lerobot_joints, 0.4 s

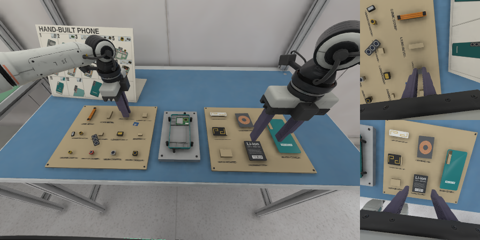R joints 119 55 -117 117 -76 80 -124, 400 -248 99, 0 1 -100, 1 -100 -1, 66. L joints 89 37 -96 76 -89 84 -50, 554 240 20, 0 0 -100, 100 2 0, 13. Torso joints 381. Base. Head 2 50. Camera 147 3 459, 65 2 -76, 3 -100 0
{"right_j1.pos": 119.1, "right_j2.pos": 55.5, "right_j3.pos": -117.2, "right_j4.pos": 117.1, "right_j5.pos": -76.5, "right_j6.pos": 80.3, "right_j7.pos": -124.2, "right_grip.pos": 52, "left_j1.pos": 89.1, "left_j2.pos": 36.8, "left_j3.pos": -95.8, "left_j4.pos": 75.5, "left_j5.pos": -89.1, "left_j6.pos": 83.9, "left_j7.pos": -50.1, "left_grip.pos": 10, "t1.pos": 381.4, "forward.pos": 0.0, "left.pos": 0.0, "turn_left.pos": 0.0, "pan.pos": 2.0, "tilt.pos": 49.6}

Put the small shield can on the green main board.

{"right_j1.pos": 119.1, "right_j2.pos": 55.5, "right_j3.pos": -117.2, "right_j4.pos": 117.1, "right_j5.pos": -76.5, "right_j6.pos": 80.3, "right_j7.pos": -124.2, "right_grip.pos": 52, "left_j1.pos": 89.9, "left_j2.pos": 37.1, "left_j3.pos": -95.2, "left_j4.pos": 76.0, "left_j5.pos": -88.4, "left_j6.pos": 84.8, "left_j7.pos": -50.1, "left_grip.pos": 7, "t1.pos": 381.4, "forward.pos": 0.0, "left.pos": 0.0, "turn_left.pos": 0.0, "pan.pos": 2.0, "tilt.pos": 49.5}
